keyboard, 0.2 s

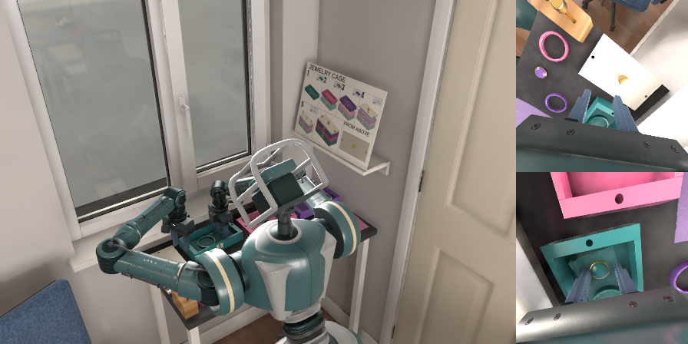R -176 1213 1513, 0 100 -1, 61 -1 -79, 42. L -302 1099 1310, -1 100 0, -84 -1 54, 41. Base. Camera 1240, -1 52 85, 100 2 0

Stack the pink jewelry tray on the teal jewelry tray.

R> d1 r7
